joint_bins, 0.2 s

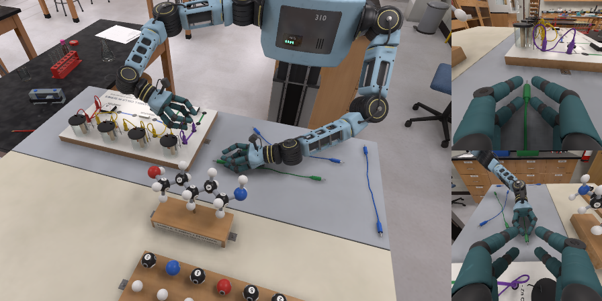R joints 74 71 -90 75 152 -79 -12, 479 -302 1019, 1 88 -47, 100 -1 0, 24, tips 19 -20 131, 19 20 131, -19 20 131, -19 -20 131. L joints 38 10 -66 67 -68 31 -172, 476 -170 877, 13 -94 -31, -99 -14 0, 11, tips 19 14 131, 19 -13 131, -19 -12 131, -19 13 130. Torso joints 749. Base. Camera 1126 14 1585, -68 -20 -70, -29 96 2

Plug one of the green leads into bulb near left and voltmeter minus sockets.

128 128 128 127 128 128 128 54 128 128 128 128 128 128 128 128 128 128 128 128 128 128 129 128 127 128 128 4 128 124 127 128 133 128 128 133 128 128 123 128 128 128 128 128
